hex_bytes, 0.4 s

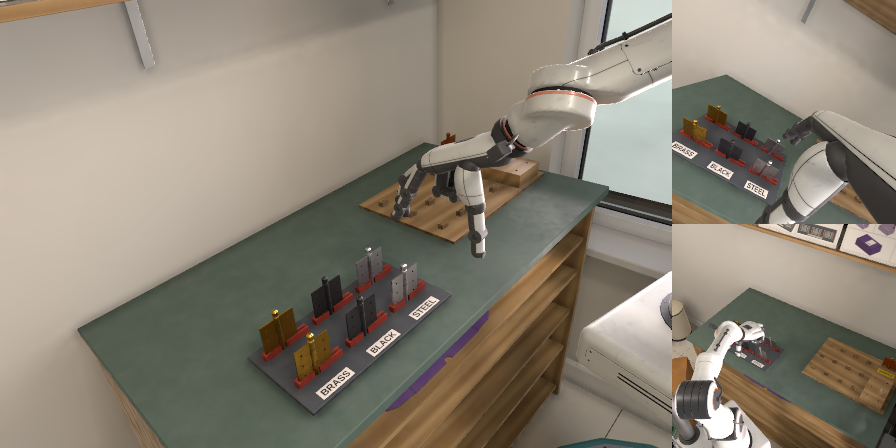R 130 456 720, -17 99 -1, -68 -11 72, 136, tips 22 -16 175, 34 149 177, 9 150 178, -14 57 93, -30 55 85. Base. Camera 671, -6 51 86, 99 11 0

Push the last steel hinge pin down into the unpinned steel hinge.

done
